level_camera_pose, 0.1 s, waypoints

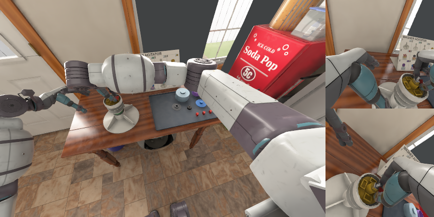R -276 445 442, 21 98 4, -14 -1 99, 5, tips 22 41 153, 24 75 155, 9 56 79. L -431 444 410, 67 71 21, 31 0 -95, 119, tips 21 14 152, 30 -130 154, 6 -130 154. Base. Head -17 51. Camera 1403, 0 78 63, 100 0 0
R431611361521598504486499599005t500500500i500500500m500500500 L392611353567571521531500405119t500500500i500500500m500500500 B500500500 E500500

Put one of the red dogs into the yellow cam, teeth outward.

R433612361499600499486500599000t502513496i502487496m500499500 L392611352 E505500
